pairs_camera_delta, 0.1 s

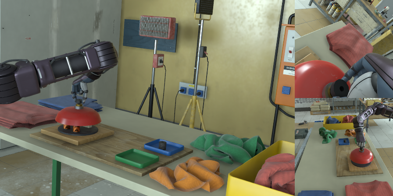R -273 8 1585, -6 98 19, -86 -15 49, 14, tips 12 21 104, 12 58 105, 6 37 59, -8 34 53, -18 33 48. Base. Camera 505, 7 -98 -20

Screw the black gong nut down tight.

position x=+0 y=-1 z=+0 rotation rx=-1.7 ry=+27.8 rz=+6.1 grip=-14 thumb thumb_x=+3 thumb_y=+18 thumb_z=-5 index index_x=+3 index_y=-17 index_z=-4 middle middle_x=+0 middle_y=+0 middle_z=-3 ring ring_x=+0 ring_y=+0 ring_z=-2 little little_x=+0 little_y=+0 little_z=-2 | base forward=+0 left=+0 turn_left=+0.0
